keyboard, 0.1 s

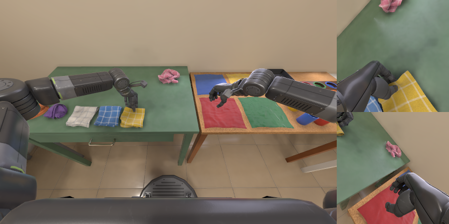R 241 449 403, -1 100 0, -42 0 91, 34, tips 15 22 124, 21 71 126, 4 72 126, -12 72 122, -28 73 109. L -195 531 424, 0 91 -42, -1 -42 -91, 0, tips 13 -37 124, 20 -51 126, 5 -52 126, -13 -47 122, -28 -49 109. Base. Head 0 52. Camera 1417, 0 80 60, 100 0 0

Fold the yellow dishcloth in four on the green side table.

R> x1
